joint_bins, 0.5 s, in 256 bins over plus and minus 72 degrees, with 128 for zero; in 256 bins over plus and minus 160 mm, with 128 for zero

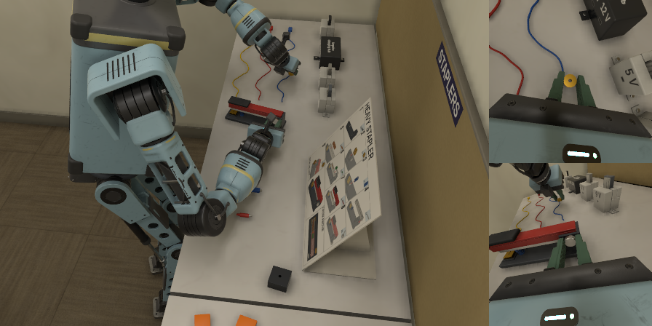R joints 31 27 -55 102 -139 15 -13, 435 26 49, 53 81 -26, 84 -55 0, 20. L joints 90 38 -108 88 -145 73 113, 579 317 38, 49 42 -76, 66 -75 1, 24. Torso joints 484. Base. Camera 80 -1118 1087, 15 68 -72, 98 -22 0

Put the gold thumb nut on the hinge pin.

129 127 127 127 128 128 128 0 132 133 137 129 162 119 111 1 128 128 128 128
